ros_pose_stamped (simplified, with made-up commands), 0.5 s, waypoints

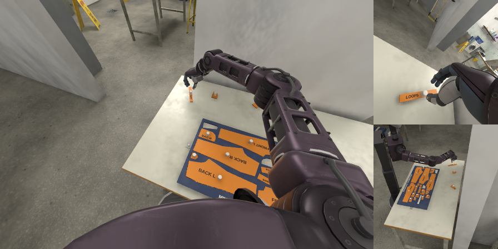R 647 -108 864, 0 -1 -100, 72 69 -1, 23, tips 12 22 105, 20 57 105, 6 57 105, -8 34 55, -18 33 50. Base. Camera 120 -12 1340, 53 -7 -85, -14 -99 0
pose: {position: {x: 0.6470, y: -0.1081, z: 0.8640}, orientation: {x: -0.394, y: -0.919, z: 0.003, w: 0.000}}
gripper: {position: 0.0229}
thumb: {thumb_x: 0.0124, thumb_y: 0.0216, thumb_z: 0.1045}
index: {index_x: 0.0201, index_y: 0.0570, index_z: 0.1052}
middle: {middle_x: 0.0057, middle_y: 0.0573, middle_z: 0.1051}
ring: {ring_x: -0.0081, ring_y: 0.0339, ring_z: 0.0551}
little: {little_x: -0.0180, little_y: 0.0325, little_z: 0.0496}
base: {forward: 0.0000, left: 0.0000, turn_left: 0.000}

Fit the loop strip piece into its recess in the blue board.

pose: {position: {x: 0.6463, y: -0.1093, z: 0.8453}, orientation: {x: -0.394, y: -0.919, z: 0.002, w: 0.000}}
gripper: {position: 0.0234}
thumb: {thumb_x: 0.0125, thumb_y: 0.0211, thumb_z: 0.1046}
index: {index_x: 0.0200, index_y: 0.0573, index_z: 0.1052}
middle: {middle_x: 0.0057, middle_y: 0.0578, middle_z: 0.1051}
ring: {ring_x: -0.0081, ring_y: 0.0339, ring_z: 0.0552}
little: {little_x: -0.0177, little_y: 0.0326, little_z: 0.0492}
base: {forward: -0.0001, left: -0.0001, turn_left: 0.000}
